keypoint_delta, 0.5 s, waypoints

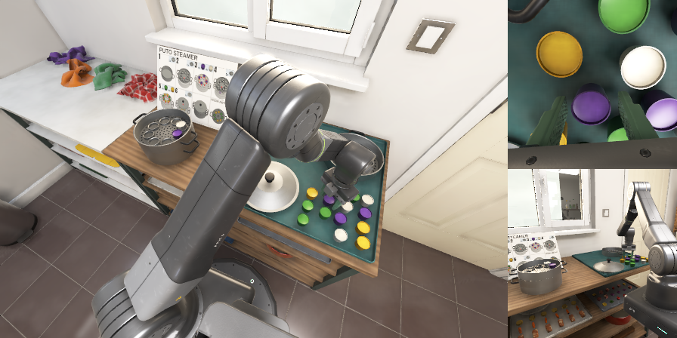R 268 636 332, 0 100 0, 47 0 -88, 54. Base. Camera 1446, 0 81 59, 100 0 0

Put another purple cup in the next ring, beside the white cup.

R500500500510499483491500518 B499499500
